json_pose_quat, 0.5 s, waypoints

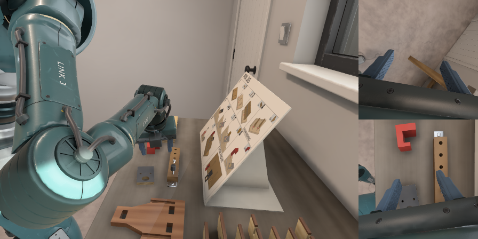R 283 -268 906, 39 28 -88, 73 -67 11, 66. L 299 316 861, 49 9 -87, 83 -36 43, 88. Base. Camera -146 -682 1240, 73 57 -37, 63 -78 5
{"right": {"position": [0.283, -0.268, 0.906], "rotation": [0.050, -0.882, -0.401, -0.244], "gripper": 0.066}, "left": {"position": [0.299, 0.316, 0.861], "rotation": [0.107, 0.789, 0.558, 0.234], "gripper": 0.088}, "base": [0.000, 0.000, 0.000]}

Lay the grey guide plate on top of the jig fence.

{"right": {"position": [0.247, -0.257, 0.900], "rotation": [0.103, -0.889, -0.379, -0.235]}}
